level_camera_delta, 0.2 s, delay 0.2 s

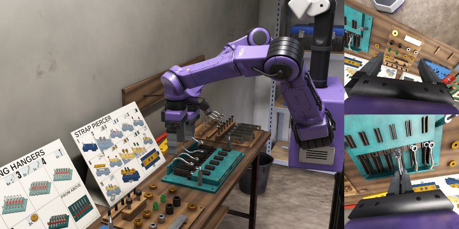R 65 626 1539, 0 100 0, -45 0 -89, 8. L 7 498 1166, 0 100 0, -26 0 -96, 94. Base. Camera 759, -1 32 95, 100 2 0

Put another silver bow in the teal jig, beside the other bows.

R501513501500500500497 L500500500 B500500500
